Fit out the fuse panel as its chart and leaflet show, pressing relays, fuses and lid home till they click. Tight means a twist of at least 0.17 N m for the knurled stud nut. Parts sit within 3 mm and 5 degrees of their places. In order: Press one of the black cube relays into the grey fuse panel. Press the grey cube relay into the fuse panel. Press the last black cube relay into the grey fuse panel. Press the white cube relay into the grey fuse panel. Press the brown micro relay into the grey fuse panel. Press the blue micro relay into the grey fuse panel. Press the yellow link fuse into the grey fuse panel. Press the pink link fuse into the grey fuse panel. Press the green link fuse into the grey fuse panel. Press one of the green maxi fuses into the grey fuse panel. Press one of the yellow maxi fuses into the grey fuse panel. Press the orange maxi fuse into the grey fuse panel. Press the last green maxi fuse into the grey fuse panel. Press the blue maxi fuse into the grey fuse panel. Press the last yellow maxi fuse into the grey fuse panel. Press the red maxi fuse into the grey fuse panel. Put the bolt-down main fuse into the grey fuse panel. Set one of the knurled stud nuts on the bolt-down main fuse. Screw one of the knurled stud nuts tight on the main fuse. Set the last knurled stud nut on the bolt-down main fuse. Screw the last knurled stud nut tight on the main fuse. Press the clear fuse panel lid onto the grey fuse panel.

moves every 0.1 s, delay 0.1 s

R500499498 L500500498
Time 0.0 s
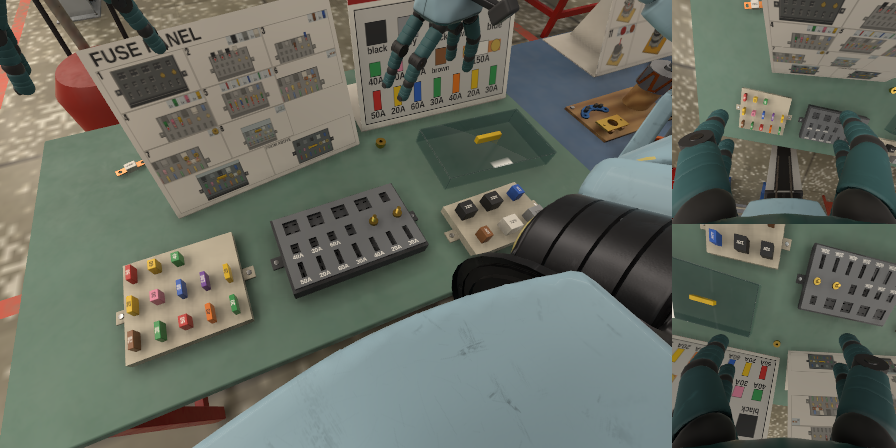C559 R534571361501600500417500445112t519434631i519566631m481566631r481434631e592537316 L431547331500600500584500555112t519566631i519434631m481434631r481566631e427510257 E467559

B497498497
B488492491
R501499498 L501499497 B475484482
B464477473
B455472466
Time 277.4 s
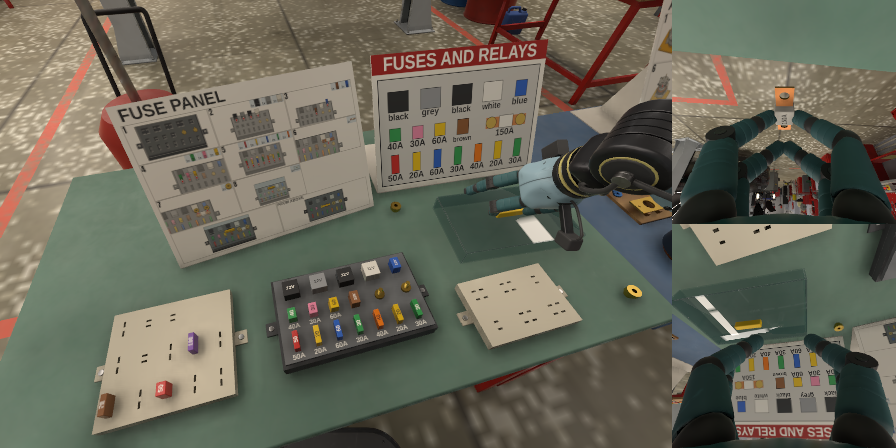C552 R571595337500587550400501498041t518471631i519529631m481566631r481434631e625557253 L353606284454587482535499406013t519515630i519486630m481494628r481506627e374552217 E500552

B485458527
B481449533
B479442537
B478439539
B478439539
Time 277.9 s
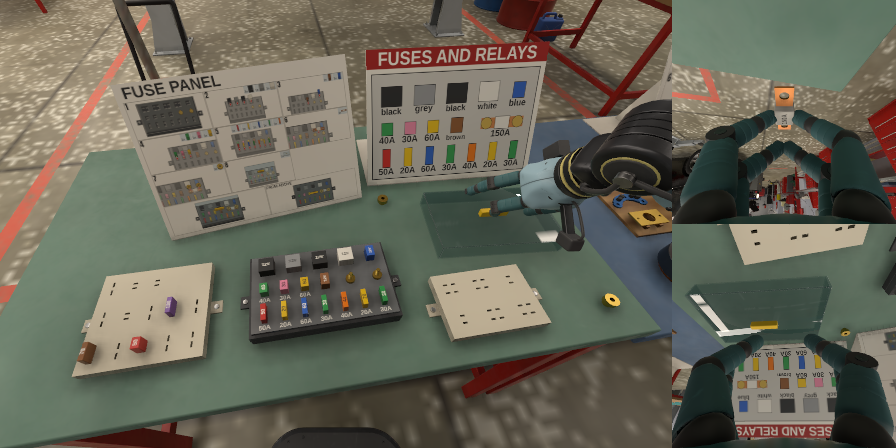C552 R571595337499587550400500498041t518471631i519529631m481566631r481434631e623557254 L353605285453587483535500406013t519515630i519486630m481494627r481506627e372552218 E500552

B479441537
B481447534
B484456528
B488467521
B492479513
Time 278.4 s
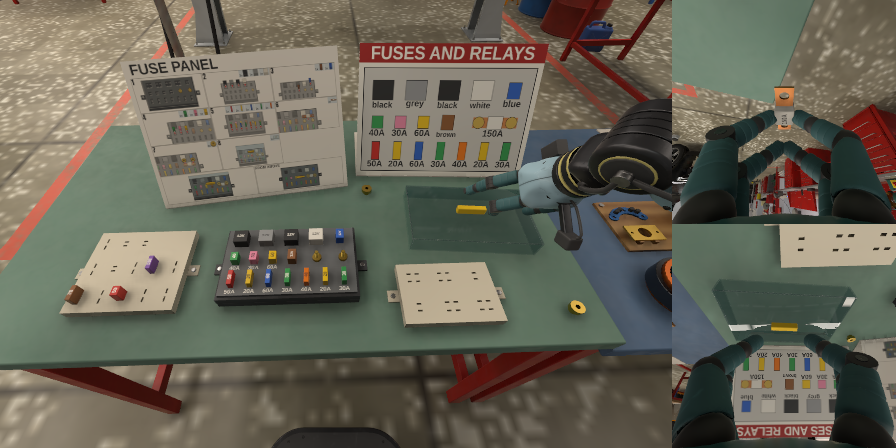C552 R570595337499587550400500498041t518471631i519529631m481566631r481434631e621557255 L352604285453587483535500406013t519515630i519486630m481494627r481506627e371552219 E500552

B496491506
hold
hold
hold
hold
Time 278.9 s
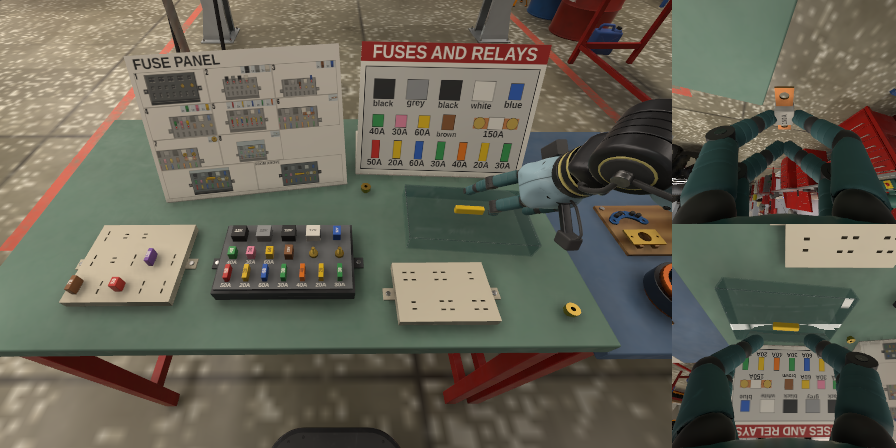C552 R571595337499587550400500498041t518471631i519529631m481566631r481434631e623557254 L353605285454587482535500406013t519515630i519486630m481494627r481506627e373552218 E500552

hold
hold
hold
L502500500
L511500503500501500500
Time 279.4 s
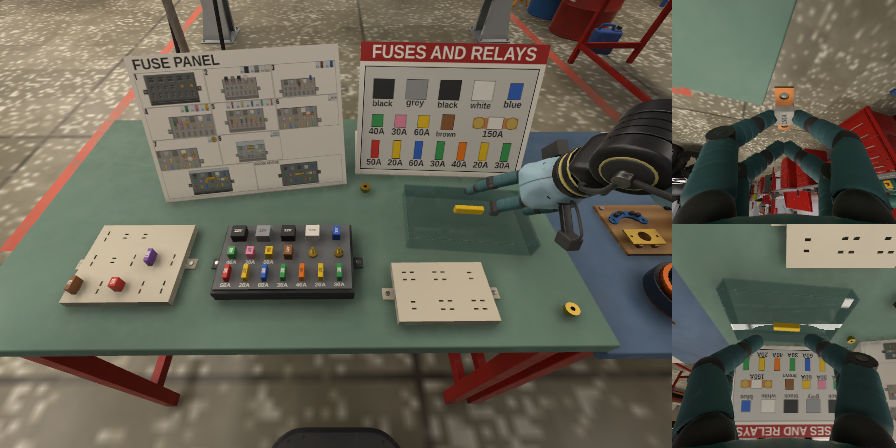C552 R571595337499587550400500498041t518471631i519529631m481566631r481434631e623557254 L353605285454587483535500406013t519515630i519486630m481494627r481506627e372552218 E500552

L524500507500502500500
L540501513500503500500
L553501517500504500500
L562502521500504500500t500488495i500522489m500511494r500489494
L567502522500505500500t500485493i500526486m500515491r500485491
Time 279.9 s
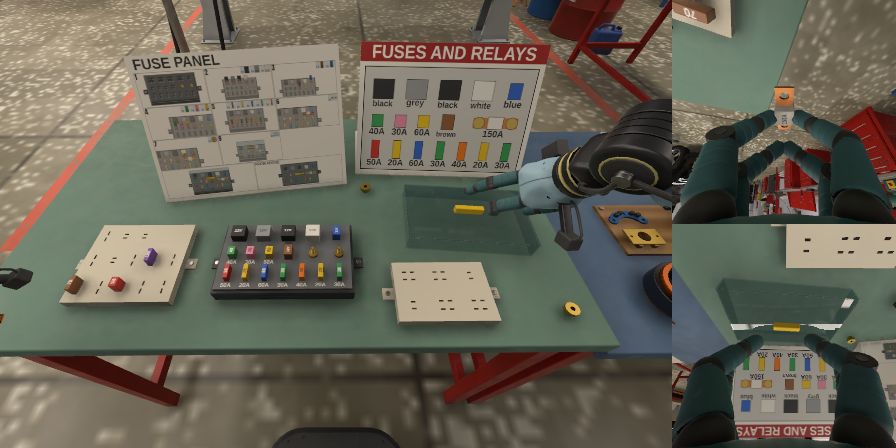C552 R571595337499587550400500498041t518471631i519529631m481566631r481434631e623557254 L368605290452587484531500405013t519515630i519486630m481494627r481506627e370552226 E500552

L569503523501505500500t499482492i500529483m500519488r500481489
L569503523501505500500t499480490i500533479m500522485r500478485
L569503522500505499500t500477488i500536476m500525482r500475482
L570502522500505499500t500475486i500539472m500528478r500472479e511504569
L570502523500505499500e518503571
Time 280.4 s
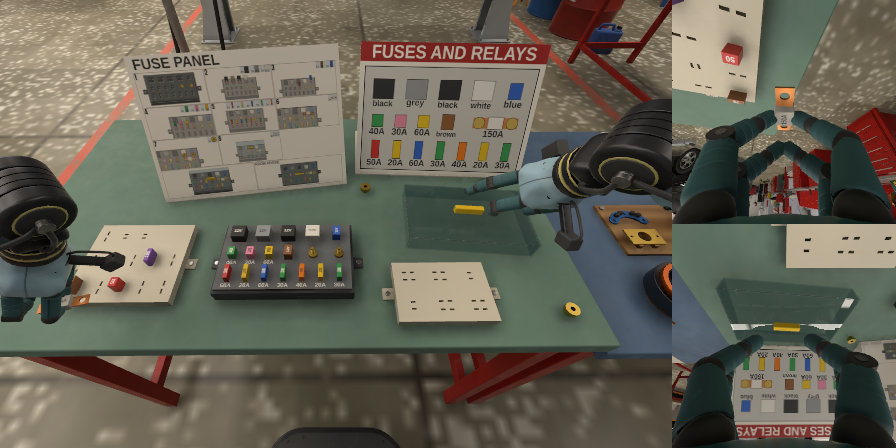C552 R571595337499587550400500498041t518471631i519529631m481566631r481434631e623557254 L395607300451586488524500403012t519514630i519486630m481495627r481505627e371554249 E500552

L570502523501505499500e525502571
L570502523500505499500m500528479e531496571
Re500500501 L570503523500505499500e539488569
L570502523500505500500e545479566
L569502523501505500500e552473561
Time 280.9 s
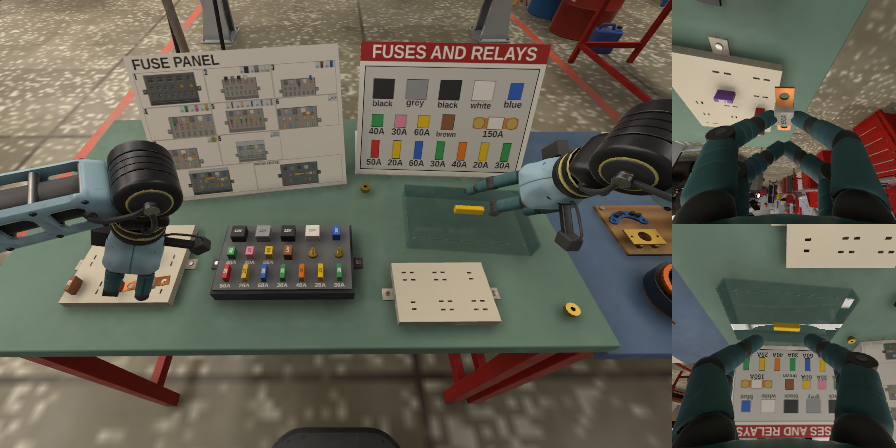C552 R571595337499587550400500498041t518471631i519529631m481566631r481434631e623556253 L423608309451587491517500402012t518514629i519486630m481495627r481505627e383551277 E500552

L569501523501505500500e559467555
L569502523501505499500e566463548
L569502523501505499500e571466541
L569502524501505499500e569476533
L569502524501505499500e570491528
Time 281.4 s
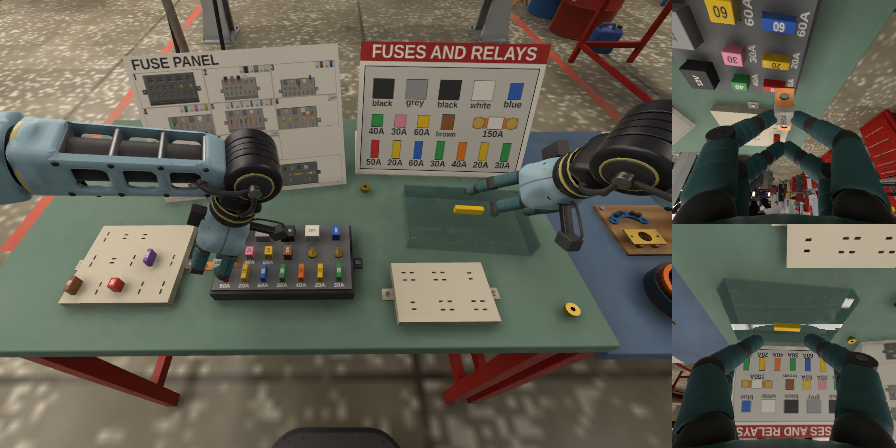C552 R571595337499587550400500498041t518471631i519529631m481566631r481434631e622556253 L450609319449586495511500401012t518514629i519486630m481495627r481505627e409539297 E500552

L569502524501505499500e567500522
L569502524501505499500
L568503523501505498500
L565505522502505498500
L558509519502505498500
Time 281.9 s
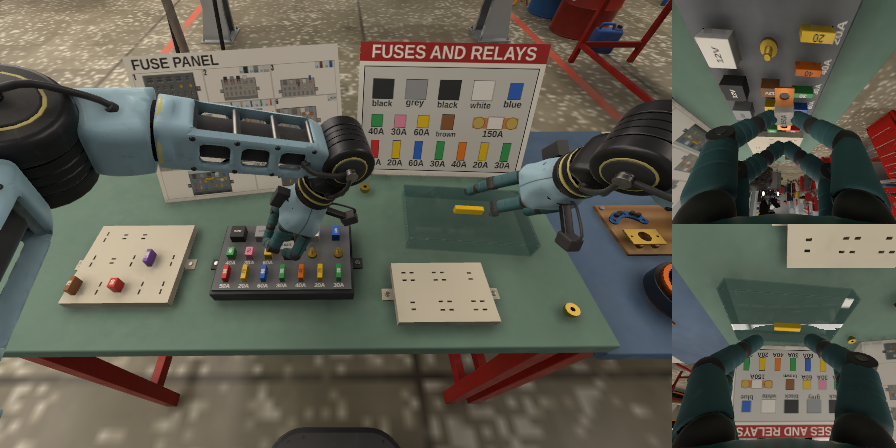C552 R571595337499587550400500498041t518471631i519529631m481566631r481434631e622556253 L479611329450586498504500400012t518514629i519486630m481495627r481505627e435541304 E500552

L541516513502504499500
L523521507
L509518503501502499500
hold
hold
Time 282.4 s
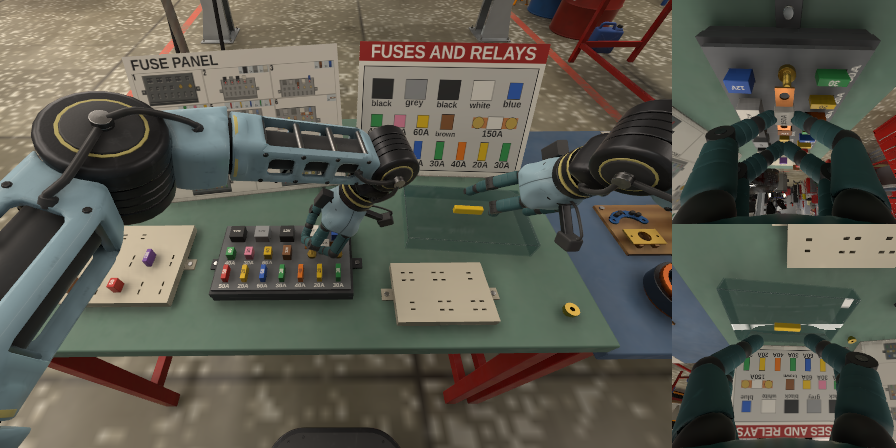C552 R570595337499587550400500498041t518471631i519529631m481566631r481434631e622556253 L488617332450587501501501400012t518514629i519486630m481495627r481505627e447547304 E500552

Lt500481491i499533478m500522485r500478485
Lt500486495i499526486m500515492r500486492
Lt500491497i499520490m500508496r500492496
Li498520491
Li498519490m500509495
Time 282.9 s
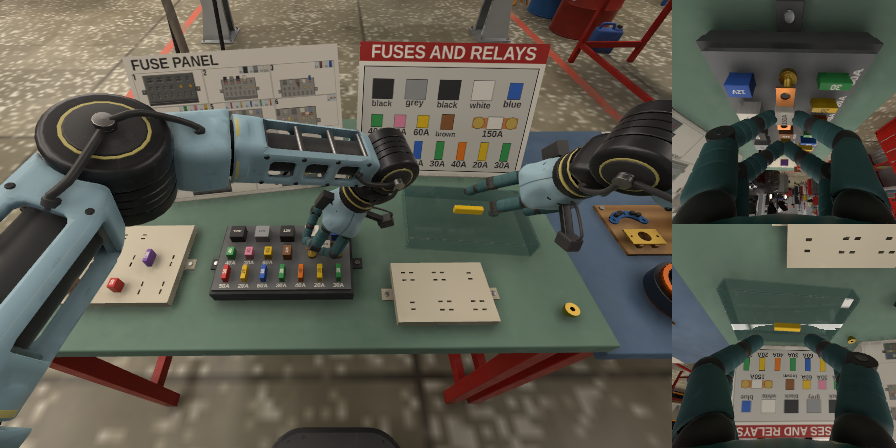C552 R570595337499587550400500498041t518471631i519529631m481566631r481434631e622556253 L488617332450587501501502400013t518515630i519486630m481494627r481506627e447547304 E500552

L498499499i498519490
L497500499i498519491
Lt500489496i498519491
L498500499i498519491
Li498518491
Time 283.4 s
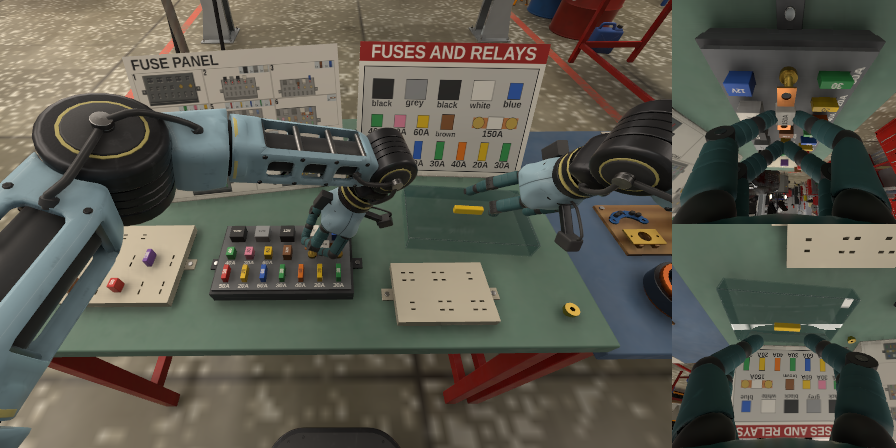C552 R570595337499587550400500498041t518471631i519529631m481566631r481434631e622556253 L487617332450587501501502400013t518516630i519486630m481494627r481506627e447547304 E500552

Li498518491
Li498518491
L500499498500499500500i498518491
L502498497501497500500i498518491
L502499496501496499500i498518491
L502501497i498518491
L500503497i498518491
L499505498i498518491
